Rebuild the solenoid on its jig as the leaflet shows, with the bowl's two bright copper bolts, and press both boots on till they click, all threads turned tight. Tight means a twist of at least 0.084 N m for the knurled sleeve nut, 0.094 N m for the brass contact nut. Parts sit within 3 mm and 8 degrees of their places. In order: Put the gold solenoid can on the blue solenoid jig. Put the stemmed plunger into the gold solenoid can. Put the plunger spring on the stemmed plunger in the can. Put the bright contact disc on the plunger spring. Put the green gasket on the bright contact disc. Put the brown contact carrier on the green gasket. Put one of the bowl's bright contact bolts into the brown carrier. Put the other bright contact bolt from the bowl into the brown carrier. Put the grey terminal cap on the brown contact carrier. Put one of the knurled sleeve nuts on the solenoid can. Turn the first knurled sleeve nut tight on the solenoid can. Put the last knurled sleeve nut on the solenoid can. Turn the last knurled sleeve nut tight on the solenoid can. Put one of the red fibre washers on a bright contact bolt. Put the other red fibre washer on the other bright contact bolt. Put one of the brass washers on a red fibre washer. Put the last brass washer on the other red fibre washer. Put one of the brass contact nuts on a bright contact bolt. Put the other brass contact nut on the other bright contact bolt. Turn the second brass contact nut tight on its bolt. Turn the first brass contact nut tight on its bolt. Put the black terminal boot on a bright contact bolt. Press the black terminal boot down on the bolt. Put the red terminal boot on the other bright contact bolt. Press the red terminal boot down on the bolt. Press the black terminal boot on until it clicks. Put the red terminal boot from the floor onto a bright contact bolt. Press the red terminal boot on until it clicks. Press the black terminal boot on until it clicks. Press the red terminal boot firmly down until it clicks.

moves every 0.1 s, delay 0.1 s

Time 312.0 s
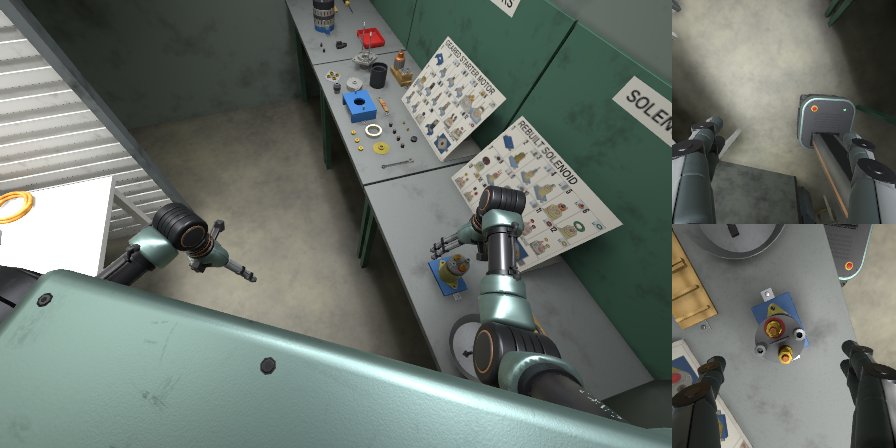C560 R587677330499600493400499507126t500425646i512573647m488573647e568614257 L426664313500600500597500475126t500575645i512426647m488426647e383598246

R501498499t500512500i500489500m500489500
R501497499t500511499i500490499m500489499
R500496499t500509499i500490499m500489499
R500496499t500507500i500489500m500489500
R500497498t500506500i500488500m500488500
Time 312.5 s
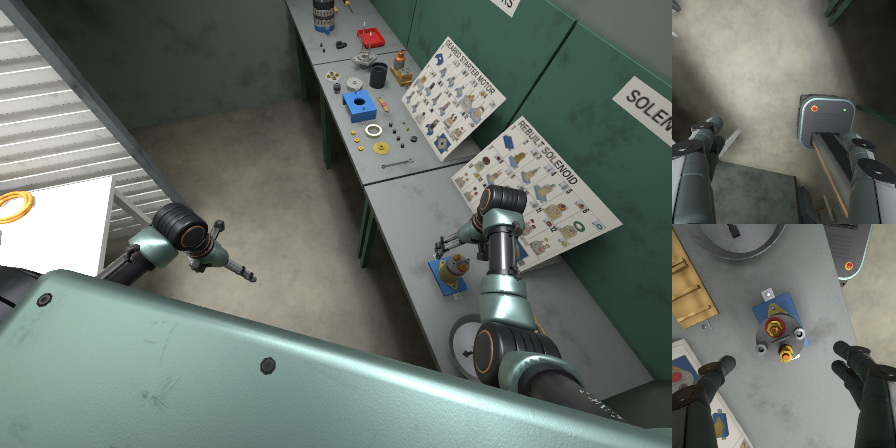C560 R587676330499600493400499507101t500440645i512558647m488558646e568614257 L426664313500600500597500475126t500575645i512426647m488426647e383598246

R501497499t500506500i500488500m500487500
R501497499500499500500t500506500i500488500m500488500
R502496499501496499500t500507500i500488500m500488500
R502495499501494498500t500508500i500488500m500488500
R502495499502493498500t500509500i500488500m500488500
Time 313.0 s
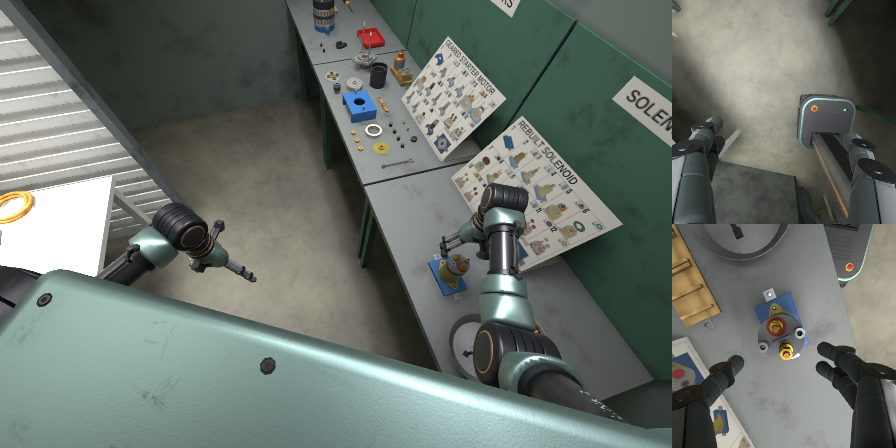C560 R588674330500600494400501503074t500449646i512541647m488540647e567615257 L426664313500600500597500475126t500575645i512426647m488426647e383597246

R503496499502492498500t500510500i500488500m500488500
R504496499502492498500t500509500i500488500m500489500
R503496499502492498500t500511500i500495500m500495500
R503496499502492498500t500512500i500495500m500496500
R503496500502493498500t500512500
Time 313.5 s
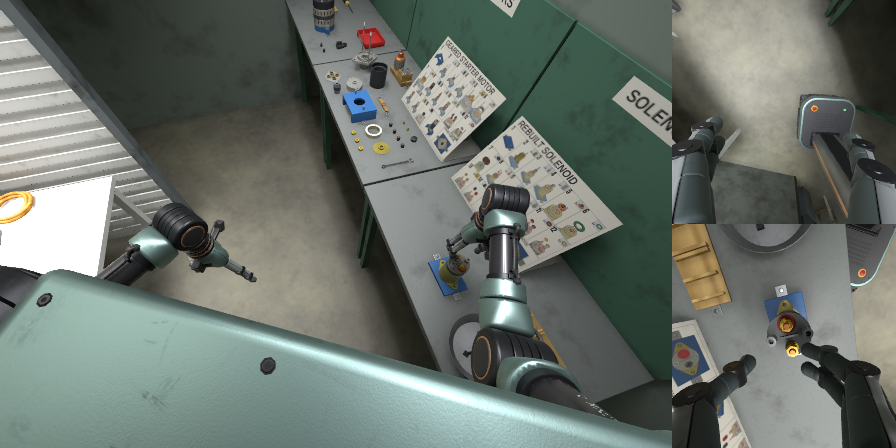C560 R589672330505600498401505488045t500464646i512526647m488526647e567616254 L426664313500600500597500475126t500575645i512426647m488426647e383598246

R503497499502493498500t500501500m500498500
R503497499501493497500t500503499i500495499m500495499
R503497499501493497500i500499500m500499500
R502497500502492498500t500506499i500497499m500498499
R503497499502492498500t500502500i500502500m500502500
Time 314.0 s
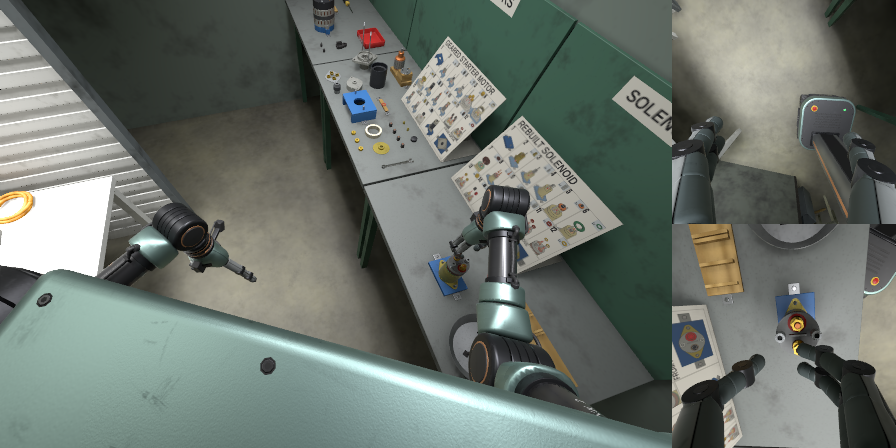C560 R591671331509600501404510475033t500472645i512522646m488522646e566617252 L426664313500600500597500475126t500575645i512426647m488426647e383598246

R503498499501493498500i500500499m500499500
R503498499501494498500t500503500i500498500m500497500
R501499499501496498500t500500501i500500501m500501500
R501500499t500504499i500498500m500499500
R501501499500499500500t500500501i500502500m500503500
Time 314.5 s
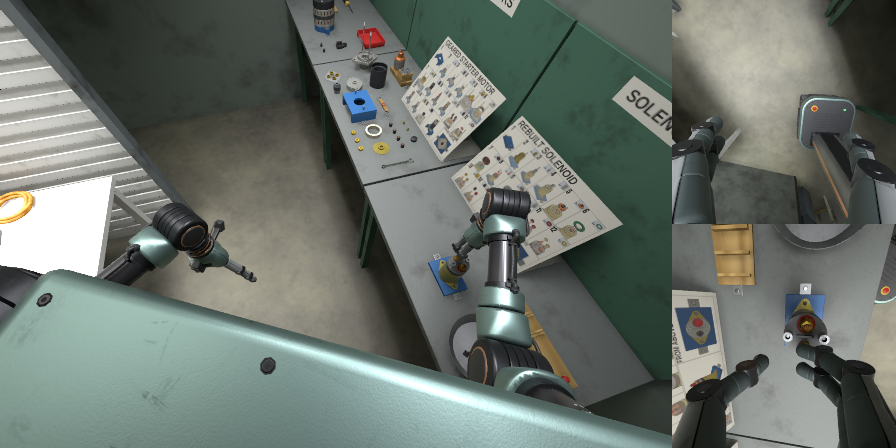C560 R592671331513599505407514465029t500475645i512521646m488521646e565618251 L426664313500600500597500475126t500575645i512426647m488426647e383598246

Ri500502500m500502501
R500501499t500499501
R500501499
R500501499
hold
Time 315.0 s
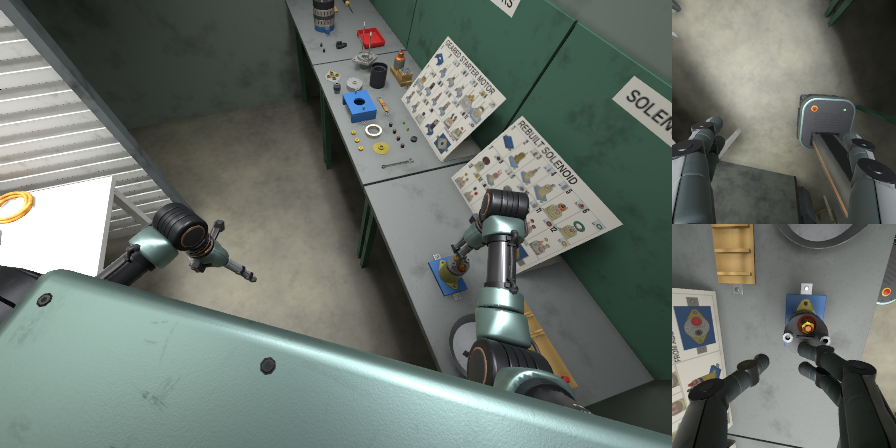C560 R592671331513599505408513464031t500475646i512523646m488524647e565617251 L426664313500600500597500475126t500575645i512426647m488426647e383598246

hold
hold
R501502499
R501506499501499500500
R501506498
R500505498
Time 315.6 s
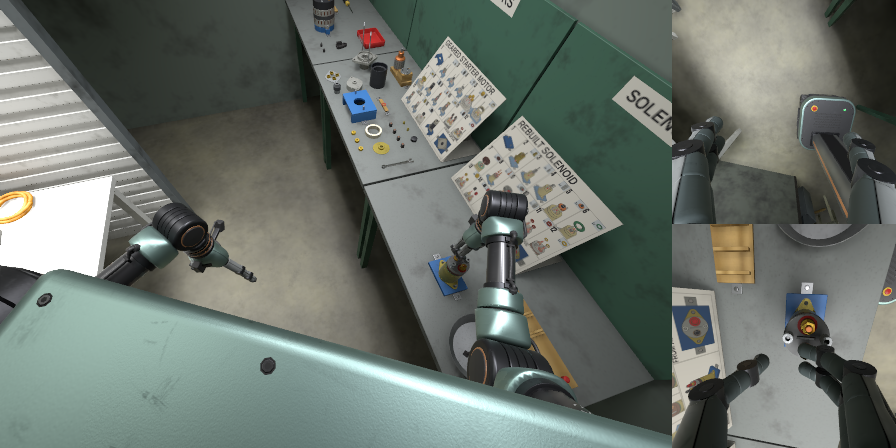C560 R592673331513599505408514463031t500475646i512523646m488523647e565618251 L426664313500600500597500475126t500575645i512426647m488426647e383598246

hold
Rm500501500
Ri500502501
Ri500503501
R501502497500504499500
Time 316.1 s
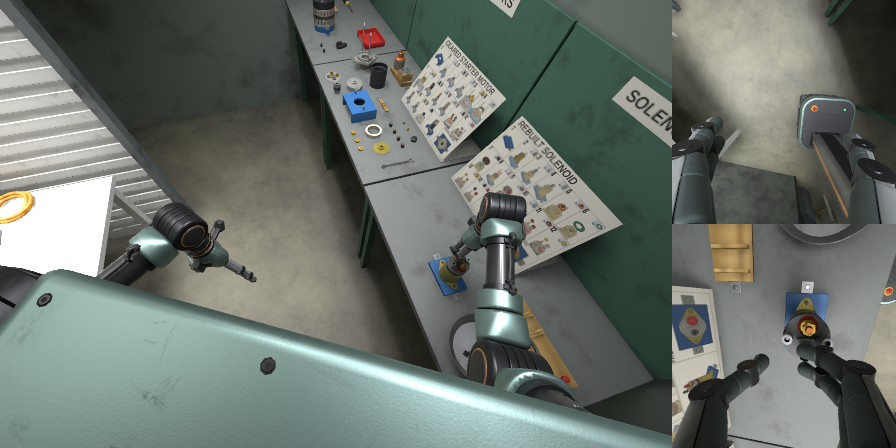C560 R592674331512599506408514463030t500475646i512521646m488523646e565618251 L426664313500600500597500475126t500575645i512426647m488426647e383598246

R502502494500524500500i500504501m500502500
R502502490500544500500i500504502
R501501488499554500500i500505502
R498501488500555500500i500506502
R495501489500557500500i500507502
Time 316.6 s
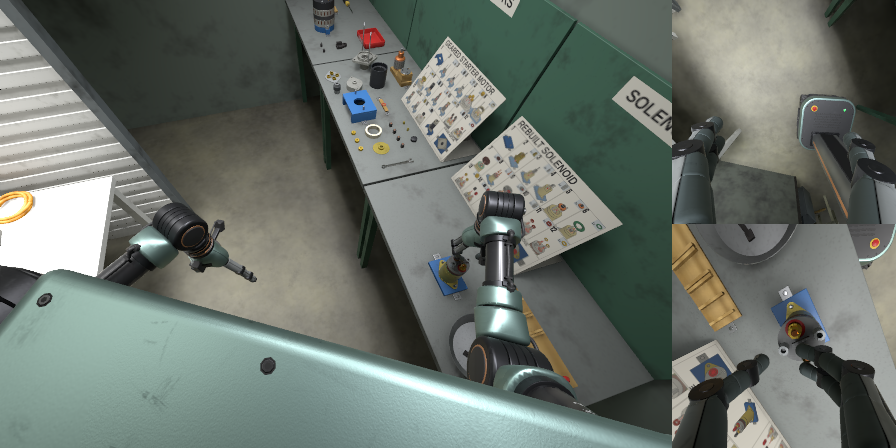C560 R593674327513599496405514527030t500475646i512521646m488524646e565617252 L426664313500600500597500475126t500575645i512426647m488426647e383598246

R493501490500557501500m500499500
R491501492500557501500i500508502
R490501494500556500500i500509502
R489501496499557500500
R490501498499557501500
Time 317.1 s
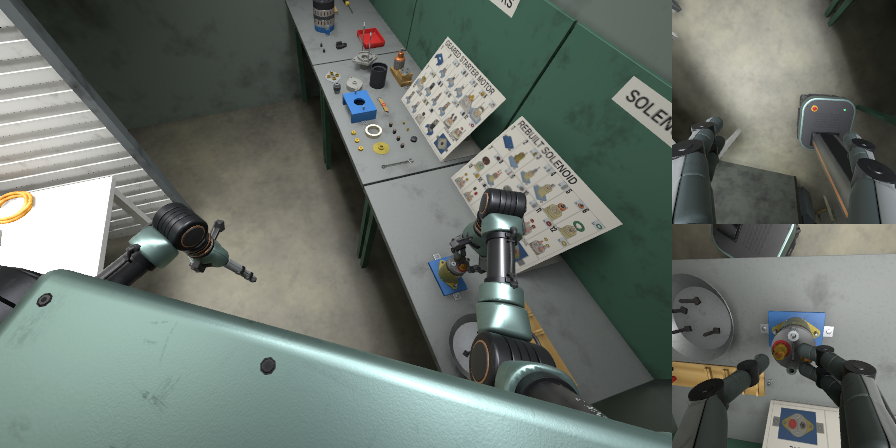C560 R588674323502599486487514598031t500475646i512524647m488523646e567616254 L426664313500600500597500475126t500575645i512426647m488426647e383598246

R490501500500556501500
R491501502500556500500
R492501504500555500500
R493501506500556500500
R495501507500556501500m500501501
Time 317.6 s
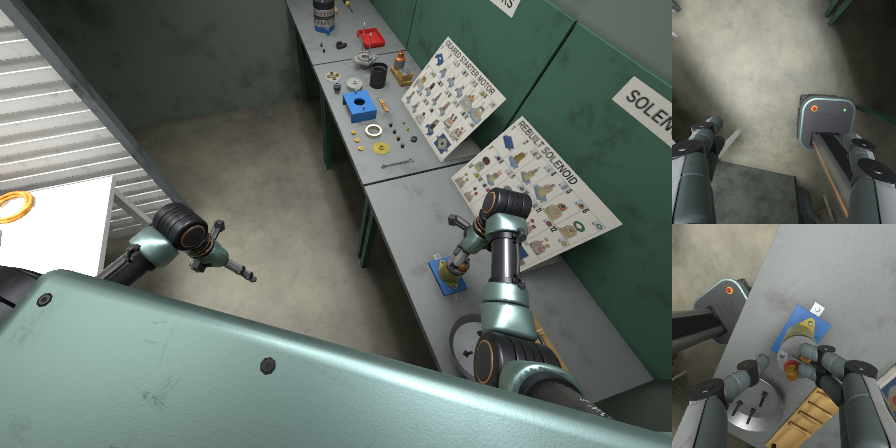C560 R582674326490599492579513560031t500475646i512524647m488523646e568616254 L426664313500600500597500475126t500575645i512426647m488426647e383598246

R497501509500557501500
R499501509500557501500i500504502
R501502509500556501500
R503502508500556500500i500503501
R505502508500557500500
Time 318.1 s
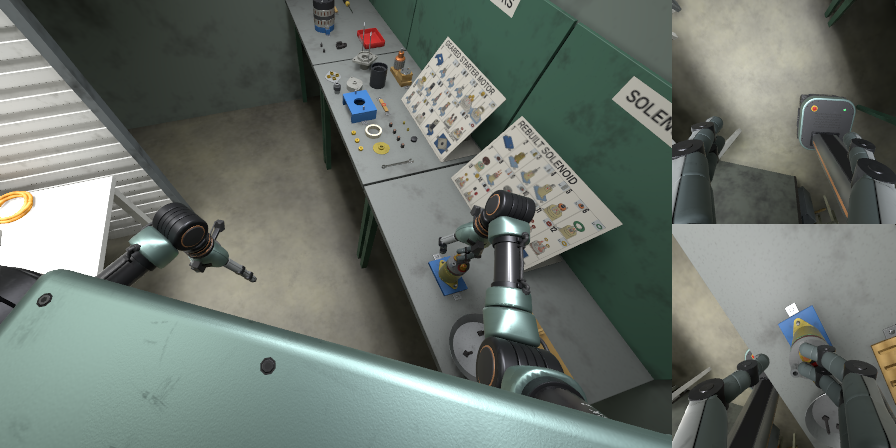C560 R582674332488599506591514461032t500475646i512525647m488523647e568617251 L426664313500600500597500475126t500575645i512426647m488426647e383598247

R507502507500556501500
R509502505500556501500i500503501
R510502503500554501500
R507499500500536500500
R503495498500514500500i500502500
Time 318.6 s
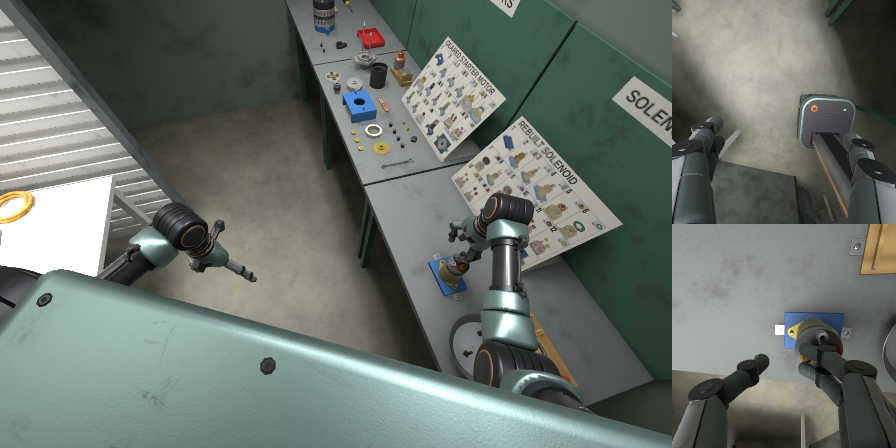C560 R586674335497599513524514404032t500475646i512525647m488523647e567618250 L426664313500600500597500475126t500575645i512426647m488426647e383598246

Rm500501500
hold
Ri500498500
Rm500499500
R500499499501497500500i500497500
R497498498501478500500i500498499
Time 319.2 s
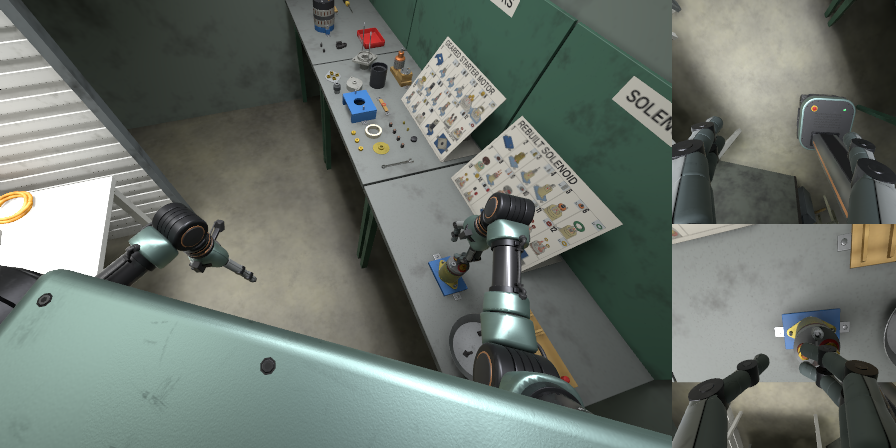C560 R586673334497599513522514403032t500475646i512525647m488524647e567618249 L426664313500600500597500475126t500575645i512426647m488426647e383598246

R493498496500456500500
R492499494500445500500
R494500492500445500500
R495499490500444500500
R497499489501444500500
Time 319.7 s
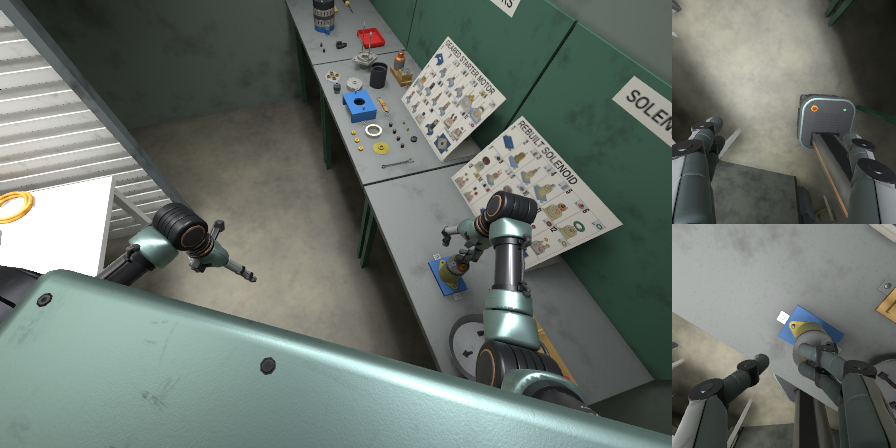C560 R582673332488599506588514454031t500475646i512523646m488523647e569617251 L426664313500600500597500475126t500575645i512426647m488426647e383598246

R499499489501445500500
R501499489500445499500
R503499490500444499500
R505500491500445500500
R507499492500444500500
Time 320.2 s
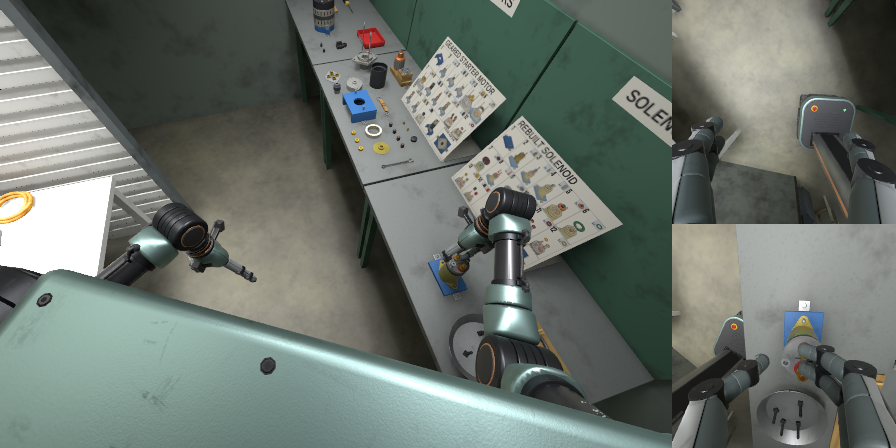C560 R582673326488599494589513544031t500475646i512523646m488523647e568616253 L426664313500600500597500475126t500575645i512426647m488426647e383598246

R508499493500443500500
R509499494500444500500
R510499496500444499500
R510499498500444499500
R510500501500444500500
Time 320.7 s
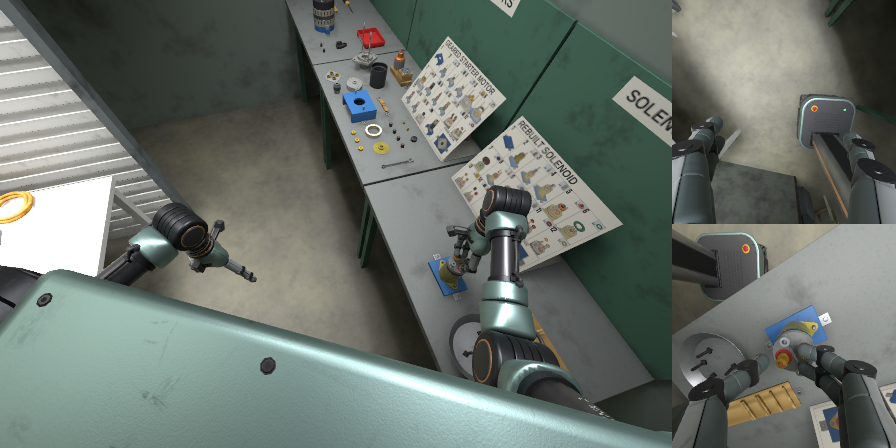C560 R587673323501599487494513599031t500475646i512523646m488523647e566616254 L426664313500600500597500475126t500575645i512426647m488426647e383598246

R509500503500445500500
R508499505500444499500
R507499506500445499500
R506499507500444500500
R504499508500444500500
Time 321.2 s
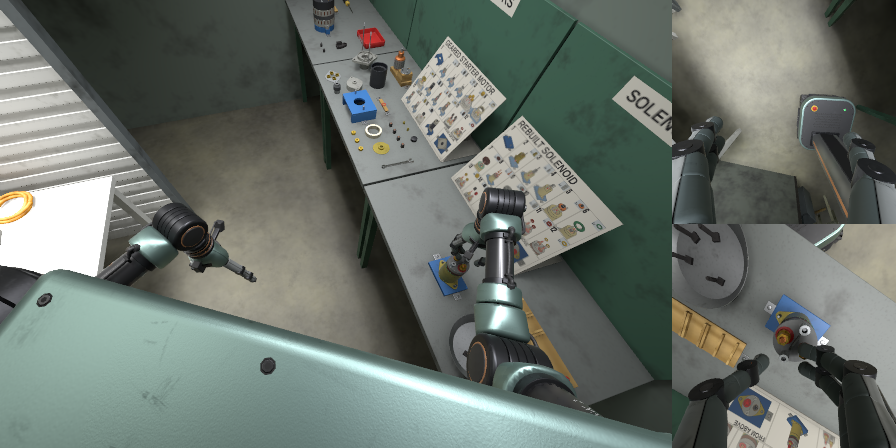C560 R592673326513599494412514545031t500475646i512523646m488523647e565617252 L426664313500600500597500475126t500575645i512426647m488426647e383598246

R502499509500443500500
R499500509500446499500
R499503505500465499500
R500505500500490500500
R501504495500519501500
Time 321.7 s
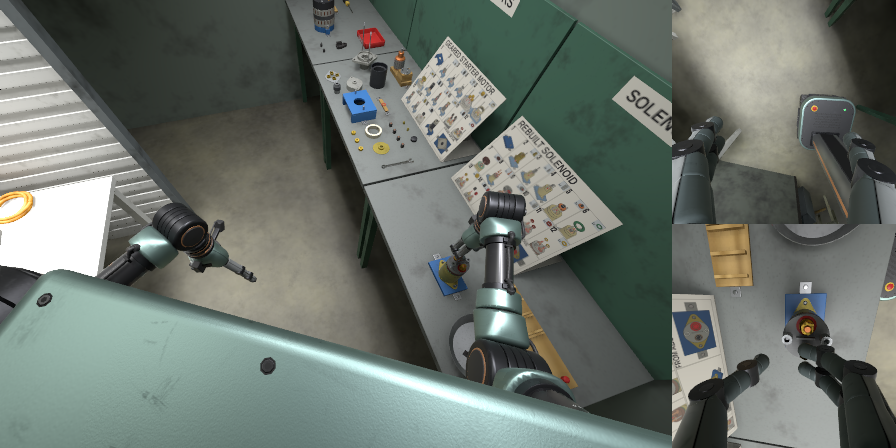C560 R592674331514599505408514465031t500475646i512523646m488523647e565618251 L426664313500600500597500475126t500575645i512426647m488426647e383598246

R502503490500543501500m500501500
R501502489500554500500i500503502
R499501488500556500500
R496501489500556500500i500506502
R494501490500556500500i500507502
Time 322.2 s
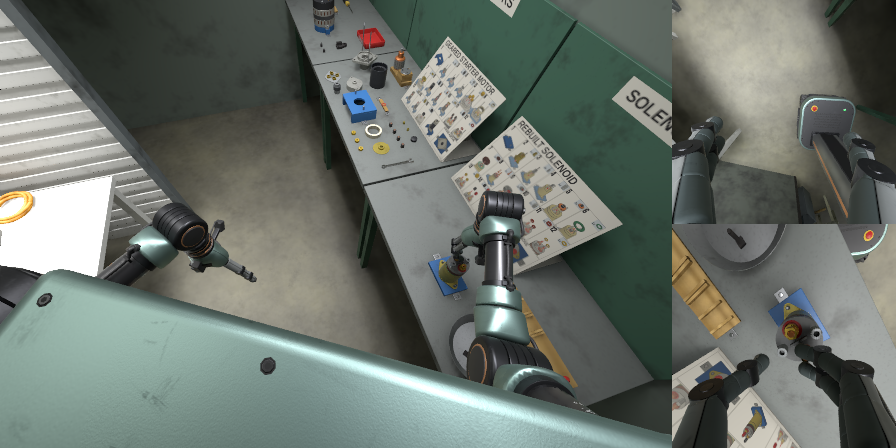C560 R592674326512599494412514545029t500475646i512519646m488524647e565617253 L426664313500600500597500475126t500575645i512426647m488426647e383598246

R492501491500556501500i500508502
R490501493500557501500i500509503
R489501495500557501500i500510503
R489501498500556501500
R490501500499557501500i500507501
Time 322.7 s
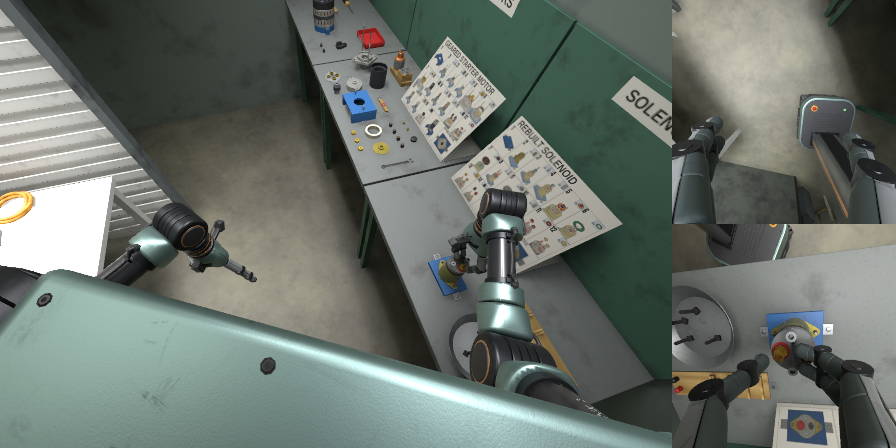C560 R587674323501599487495513599031t500475646i512523647m488523647e567616254 L426664313500600500597500475126t500575645i512426647m488426647e383598247

R490501502499556501500
R491502504499556500500i500506501
R493502506500556501500
R494501507500557501500i500505501
R496501508500556501500m500501500
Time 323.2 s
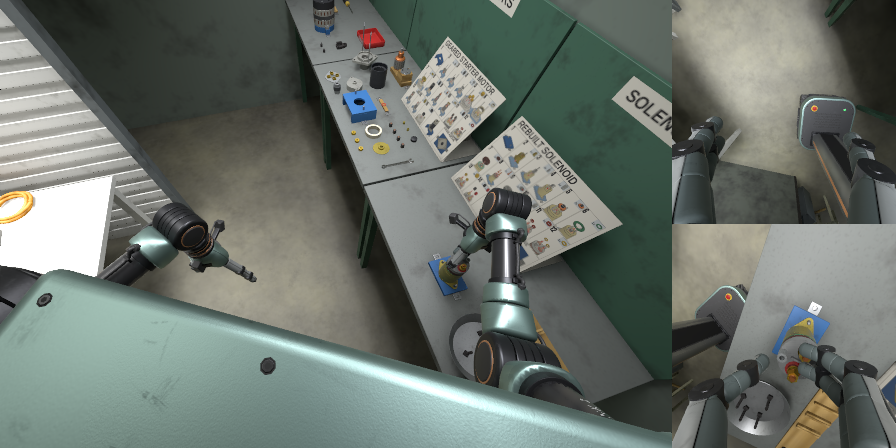C559 R583674326489599492578513561031t500475646i512524647m488523646e568616254 L426664313500600500597500475126t500575645i512426647m488426647e383598247

R498502509500556501500
R501501509500556501500i500504501
R503501509500558501500i500503501
R505502508500557501500
R507502507500556501500i500502501
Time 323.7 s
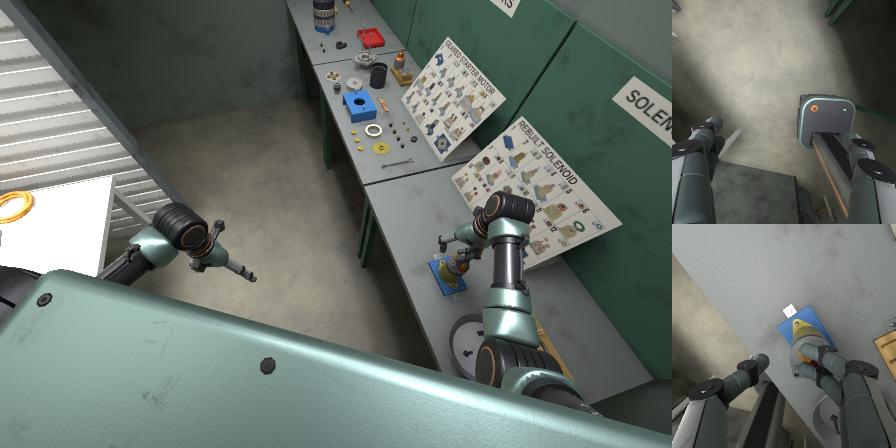C560 R582674332488599507588514454032t500475646i512525647m488524646e568617251 L426664313500600500597500475126t500575645i512426647m488426647e383598246

R509502505500557501500
R509501503500555501500
R507499501500538501500i500502501
R503495499500515500500m500500501
R501495498i500501500
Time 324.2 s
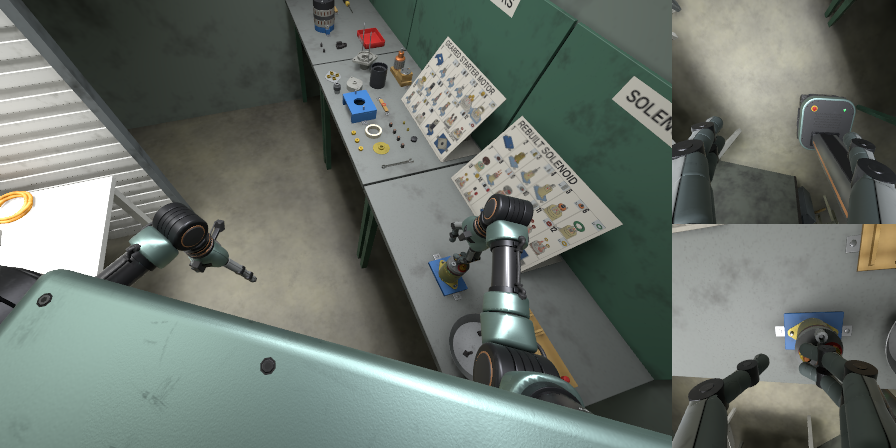C560 R586674335497599514522514404033t500475646i512525647m488524647e567618250 L426664313500600500597500475126t500575645i512426647m488426647e383598246

hold
Ri500498499m500499500
Ri500498499
R500499499500499500500
R497499498500481500500
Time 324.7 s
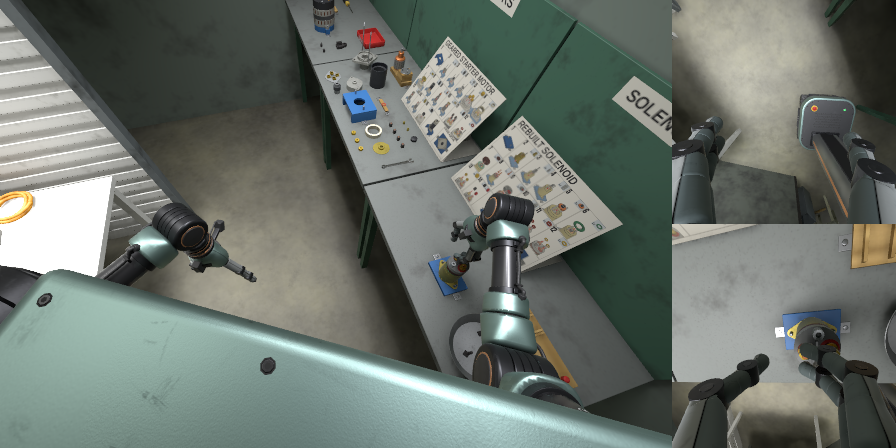C560 R586673334497599514522514403032t500475646i512525647m488524647e567618249 L426664313500600500597500475126t500575645i512426647m488426647e383598246

R493499496500457501500i500499500
R493499493500445500500
R494499492501443500500
R495500491501444500500
R497500489500444500500
